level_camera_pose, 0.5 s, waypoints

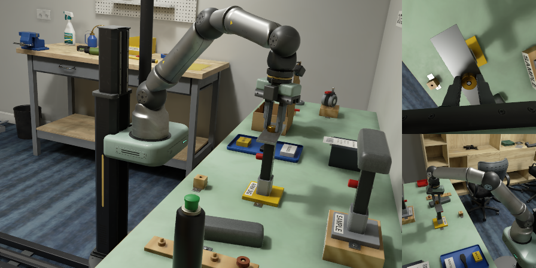R 217 311 1038, 0 100 0, 75 0 -67, 26. Base. Camera 520, 2 32 95, 100 -7 0
R554578510500600500575500433026 B500500500

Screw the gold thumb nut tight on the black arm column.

R554578509500600500470500405000
